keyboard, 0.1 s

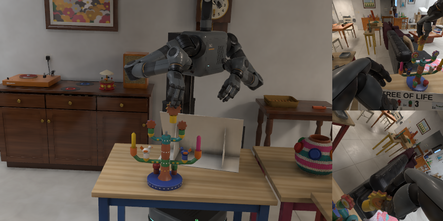R 45 372 1404, -24 97 -7, 20 -2 -98, 6, tips 16 36 123, 25 59 125, 6 58 124, -14 43 56. L 291 397 1670, -57 82 -8, -15 0 99, 40, tips 17 -19 123, 26 -75 125, 6 -75 125, -13 -40 67. Base. Camera 754, 1 28 96, 100 -3 0

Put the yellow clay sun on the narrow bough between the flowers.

R> a6 f11 w7 e3 x6 L> x1
